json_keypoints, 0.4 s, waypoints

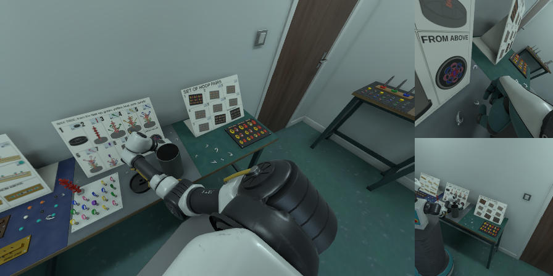R 529 -260 29, 0 0 -100, -4 -100 0, 5, tips 18 33 106, 18 61 108, 6 44 74, -10 40 66, -21 39 59. Base. Head -48 47. Camera 49 -62 664, 45 -51 -74, -75 -66 1
{"arm": {"points": [529.6, -260.5, 149.3, 529.5, -247.8, 29.3, 528.6, -272.4, 29.2], "thumb": [17.6, 32.9, 106.0], "index": [18.4, 61.3, 108.1], "middle": [6.2, 43.6, 73.8], "ring": [-10.1, 40.1, 66.1], "little": [-21.3, 39.3, 59.1]}, "base": [0.0, 0.0, 0.000], "head": [-0.846, 0.819]}

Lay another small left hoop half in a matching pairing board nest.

{"arm": {"points": [535.7, -264.5, 115.5, 536.1, -252.7, -4.6, 535.6, -277.3, -4.5], "thumb": [17.7, 32.4, 106.3], "index": [18.3, 61.2, 108.0], "middle": [6.1, 43.7, 73.9], "ring": [-10.2, 40.0, 66.1], "little": [-21.0, 39.3, 59.1]}, "base": [-0.1, 0.1, 0.000]}
